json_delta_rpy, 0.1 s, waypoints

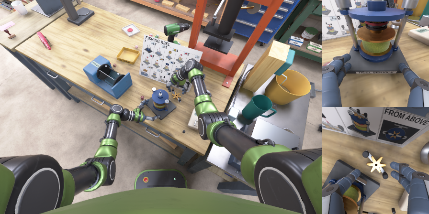R 644 -117 970, 0 -2 -100, -13 -99 2, 68, tips 0 -43 146, 12 41 146, -12 42 147. L 532 41 934, 57 -69 -45, -79 -61 -7, 109, tips 0 63 146, 12 -63 147, -12 -63 147. Base. Camera 95 -2 1802, 46 -1 -89, -2 -100 0

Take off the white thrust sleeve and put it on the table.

{"right": {"position": {"x": -9.8, "y": 10.2, "z": 70.0}, "rotation": {"roll": -0.1, "pitch": 0.2, "yaw": -0.7}, "grip": 0.55, "thumb": {"thumb_x": 0.0, "thumb_y": -0.4, "thumb_z": 0.0}, "index": {"index_x": 0.0, "index_y": 0.5, "index_z": 0.0}, "middle": {"middle_x": 0.0, "middle_y": 0.2, "middle_z": -0.1}}, "left": {"position": {"x": -2.5, "y": -0.3, "z": -12.0}, "rotation": {"roll": 1.4, "pitch": 0.3, "yaw": -0.2}, "thumb": {"thumb_x": 0.0, "thumb_y": 0.5, "thumb_z": 0.4}, "index": {"index_x": 0.0, "index_y": 1.3, "index_z": 0.1}, "middle": {"middle_x": 0.0, "middle_y": 0.2, "middle_z": 0.2}}, "base": {"forward": 0.1, "left": 0.3, "turn_left": 0.0}}
